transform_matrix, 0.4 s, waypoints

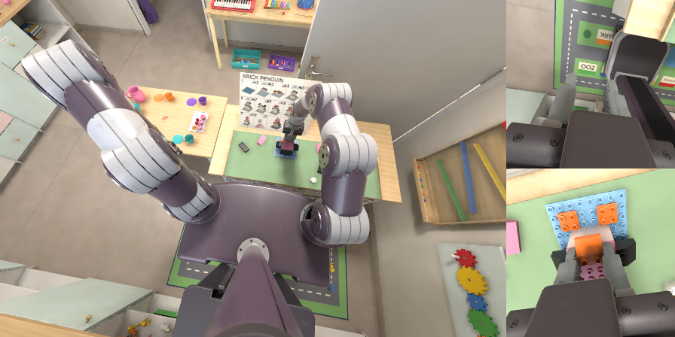R 505 -104 105, -1 0 -100, -2 -100 0, 30. L 232 389 208, 0 0 -100, 0 -100 0, 36. Base. Camera -2 11 898, 36 6 -93, 16 -99 0
right matrix: 1.000 -0.017 -0.010 0.505 -0.017 -1.000 0.000 -0.104 -0.010 0.000 -1.000 0.105; gripper: 0.030
left matrix: 1.000 -0.005 -0.004 0.232 -0.005 -1.000 -0.003 0.389 -0.004 0.003 -1.000 0.208; gripper: 0.036
base: 0.000 0.000 0.000

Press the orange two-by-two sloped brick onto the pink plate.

right gripper: 0.041
left matrix: 1.000 -0.005 -0.003 0.232 -0.005 -1.000 -0.003 0.389 -0.003 0.003 -1.000 0.208
